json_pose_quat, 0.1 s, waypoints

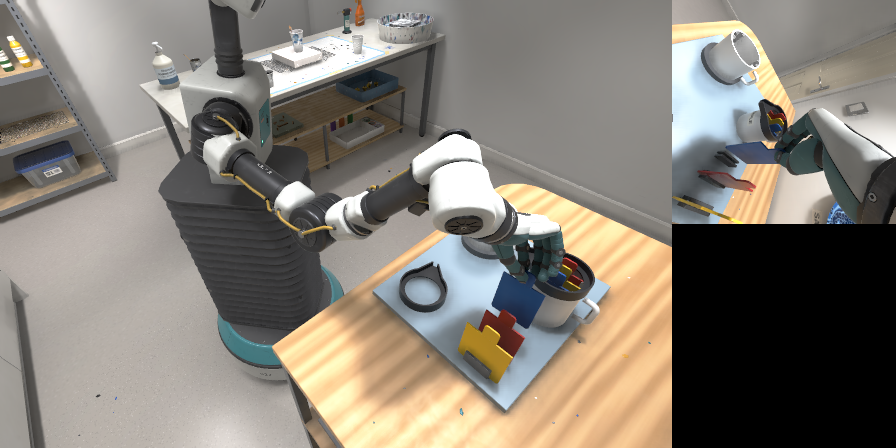R 676 -451 190, 38 -23 -90, 64 77 8, 0, tips 15 39 124, 21 53 126, 4 54 125, -13 47 121, -27 49 109. Base. Camera 462 -854 647, -16 72 -68, 99 16 -6
{"arm": {"position": [0.676, -0.451, 0.190], "rotation": [0.225, 0.340, 0.912, -0.040], "gripper": 0.000, "thumb": [0.015, 0.039, 0.124], "index": [0.021, 0.053, 0.126], "middle": [0.004, 0.054, 0.125], "ring": [-0.013, 0.047, 0.121], "little": [-0.027, 0.049, 0.109]}, "base": [0.000, 0.000, 0.000]}

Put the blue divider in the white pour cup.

{"arm": {"position": [0.643, -0.353, 0.260], "rotation": [0.226, 0.344, 0.911, -0.038], "thumb": [0.016, 0.047, 0.122], "index": [0.020, 0.047, 0.124], "middle": [0.004, 0.052, 0.124], "ring": [-0.013, 0.048, 0.121], "little": [-0.028, 0.050, 0.109]}}
